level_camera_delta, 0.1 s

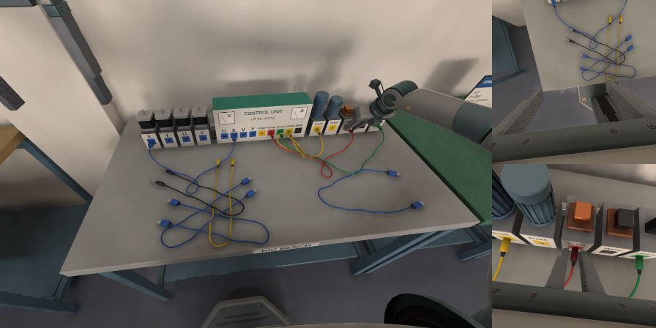R 452 538 678, -5 87 50, 99 0 11, 22. L -302 168 289, 0 100 0, 99 0 12, 128. Base. Camera 592, 0 75 66, 100 0 0

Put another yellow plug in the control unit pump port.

R502483490500500500505 L500500501
